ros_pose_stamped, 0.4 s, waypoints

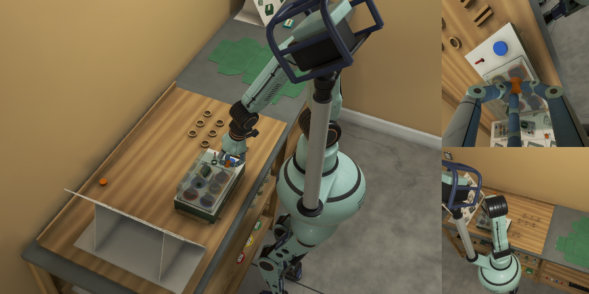R 252 176 1026, 19 0 -98, -50 86 -10, 15, tips 0 -15 145, 14 10 145, -14 5 145. Base. Camera -213 1238 2313, 29 -63 -72, -90 -44 2
pose: {position: {x: 0.2521, y: 0.1759, z: 1.0258}, orientation: {x: -0.263, y: 0.960, z: -0.025, w: 0.094}}
gripper: {position: 0.0155}
thumb: {thumb_x: 0.0000, thumb_y: -0.0151, thumb_z: 0.1452}
index: {index_x: 0.0144, index_y: 0.0100, index_z: 0.1449}
middle: {middle_x: -0.0139, middle_y: 0.0046, middle_z: 0.1450}
base: {forward: 0.0000, left: 0.0000, turn_left: 0.000}

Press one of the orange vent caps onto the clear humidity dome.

pose: {position: {x: 0.2521, y: 0.1759, z: 1.0255}, orientation: {x: -0.263, y: 0.960, z: -0.025, w: 0.094}}
gripper: {position: 0.0379}
thumb: {thumb_x: 0.0000, thumb_y: -0.0273, thumb_z: 0.1469}
index: {index_x: 0.0234, index_y: 0.0137, index_z: 0.1469}
middle: {middle_x: -0.0240, middle_y: 0.0150, middle_z: 0.1473}
base: {forward: 0.0000, left: 0.0002, turn_left: 0.000}
